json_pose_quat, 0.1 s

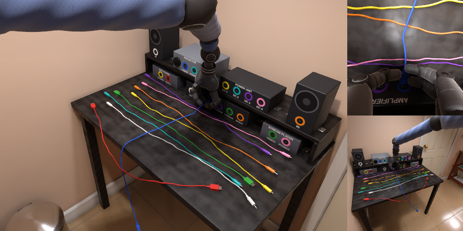R 646 -923 33, 11 0 -99, 81 58 9, 10, tips 0 -19 159, 15 8 160, -15 17 160. Base. Camera -411 -650 775, 80 -10 -60, -12 -99 1
{"arm": {"position": [0.646, -0.923, 0.033], "rotation": [0.049, 0.455, 0.889, 0.024], "gripper": 0.010, "thumb": [0.000, -0.019, 0.159], "index": [0.015, 0.008, 0.160], "middle": [-0.015, 0.017, 0.160]}, "base": [0.000, 0.000, 0.000]}

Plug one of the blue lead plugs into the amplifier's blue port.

{"arm": {"position": [0.647, -0.924, 0.032], "rotation": [0.050, 0.455, 0.889, 0.023], "gripper": 0.000, "thumb": [0.000, -0.006, 0.152], "index": [0.015, -0.003, 0.154], "middle": [-0.015, 0.006, 0.155]}}
